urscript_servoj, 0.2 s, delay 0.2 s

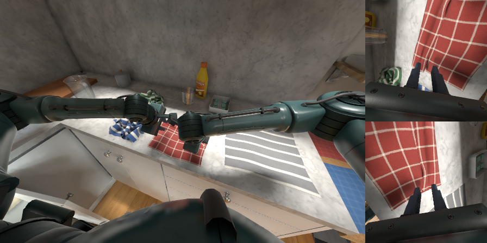R joints 91 8 -101 109 56 -93 24, 436 22 977, 56 -9 -83, 81 -15 56, 25. L joints 87 56 -95 127 51 -70 -22, 473 181 988, 57 -10 -82, -81 14 -57, 25. Torso joints 425. Base. Head 12 42. Camera 111 17 1359, 73 15 -67, 21 -98 0
servoj([1.5941, 0.1361, -1.7571, 1.9079, 0.9764, -1.6204, 0.4221]) # right
rq_move(198) # right
servoj([1.5140, 0.9826, -1.6594, 2.2105, 0.8972, -1.2139, -0.3796]) # left
rq_move(198) # left
set_torso([0.425])
set_base([0.000, 0.000, 0.0000])
set_head([0.2088, 0.7335])

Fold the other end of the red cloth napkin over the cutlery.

servoj([1.5615, 0.1648, -1.6341, 1.8688, 1.2182, -1.6119, 0.3197]) # right
servoj([1.5671, 0.9604, -1.6372, 2.1625, 1.2280, -1.3509, -0.4992]) # left
set_base([0.000, 0.000, 0.0005])
set_head([0.2115, 0.7328])
